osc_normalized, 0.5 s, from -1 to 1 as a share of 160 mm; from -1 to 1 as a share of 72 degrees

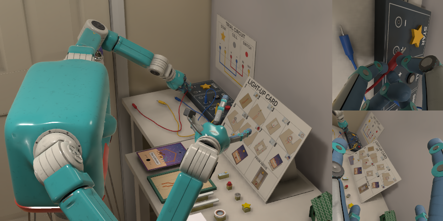R 438 -194 432, 32 94 -11, 94 -33 -12, 126, tips 0 -73 123, 72 0 123, 0 72 123, -72 0 123. L 402 711 62, 56 38 -73, 14 83 54, 0, tips 0 25 123, 9 0 125, 0 17 79, -7 0 124. Base. Camera 290 -1390 1159, 1 87 -50, 100 -2 -2

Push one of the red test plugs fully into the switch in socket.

[0.000, 0.000, 0.000, 0.000, 0.000, 0.000, -1.00, 0.000, 0.000, 0.000, 0.000, 0.000, 0.000, 0.000, 0.000, 0.000, 0.000, 0.000, 0.000, -0.211, -0.254, 0.251, -0.192, 0.081, 0.046, 1.00, 0.000, 0.000, 0.000, 0.000, 0.000, 0.000, 0.000, 0.000, 0.000, 0.000, 0.000, 0.000, 0.000, 0.000, 0.000]
